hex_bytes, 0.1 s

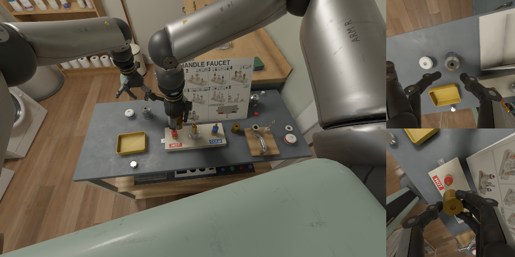R -57 496 339, 2 100 4, 27 -4 96, 32, tips 0 -22 145, 23 18 145, 0 27 147, -23 15 144. L -249 528 501, 0 100 1, 98 0 -18, 36, tips 0 28 145, 23 -102 129, 0 -26 146, -23 -102 129. Base. Head -16 58. Camera 670, 0 85 53, 100 0 0

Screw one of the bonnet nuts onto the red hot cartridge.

8167ED8298058167E3DD78008008008008008008008008008008008007FD7FC800800800800B5E800800800800800800800800800800800800800800800800800
